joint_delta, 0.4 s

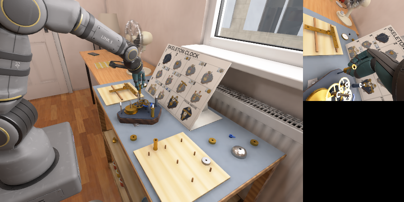R joints 19 16 40 109 6 24 -26, 494 183 115, 0 0 -100, 79 61 0, 9, tips 12 29 105, 20 49 106, 5 52 105. Torso joints 449. Base. Camera 220 -437 428, 42 76 -50, 88 -48 1

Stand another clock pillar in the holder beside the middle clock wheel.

R489519491517489466502491t500503500i499497499m500499500
